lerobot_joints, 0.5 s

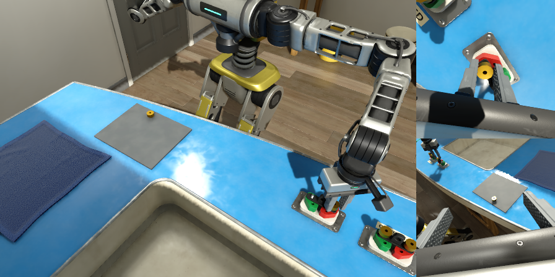R joints 8 57 58 138 -51 92 -3, 250 -246 323, 46 77 -44, 86 -50 2, 110. L joints 76 97 -83 85 -87 84 39, 310 599 58, 0 -1 -100, 78 -62 1, 23. Torso joints 395. Base. Camera 784 671 688, -48 -51 -72, -71 70 -3
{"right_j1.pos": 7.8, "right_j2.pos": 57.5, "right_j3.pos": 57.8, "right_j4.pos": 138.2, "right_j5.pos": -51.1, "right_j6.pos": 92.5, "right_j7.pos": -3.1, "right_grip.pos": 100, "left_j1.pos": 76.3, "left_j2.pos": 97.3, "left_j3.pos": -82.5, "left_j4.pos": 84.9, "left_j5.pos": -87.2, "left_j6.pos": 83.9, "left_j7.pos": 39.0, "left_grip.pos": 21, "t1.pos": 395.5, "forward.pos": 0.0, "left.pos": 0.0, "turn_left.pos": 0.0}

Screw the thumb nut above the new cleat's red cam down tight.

{"right_j1.pos": 7.8, "right_j2.pos": 57.4, "right_j3.pos": 57.8, "right_j4.pos": 138.2, "right_j5.pos": -51.1, "right_j6.pos": 92.5, "right_j7.pos": -3.1, "right_grip.pos": 100, "left_j1.pos": 76.3, "left_j2.pos": 97.5, "left_j3.pos": -82.5, "left_j4.pos": 85.2, "left_j5.pos": -87.2, "left_j6.pos": 83.9, "left_j7.pos": 38.6, "left_grip.pos": 35, "t1.pos": 395.5, "forward.pos": 0.0, "left.pos": 0.0, "turn_left.pos": 0.0}
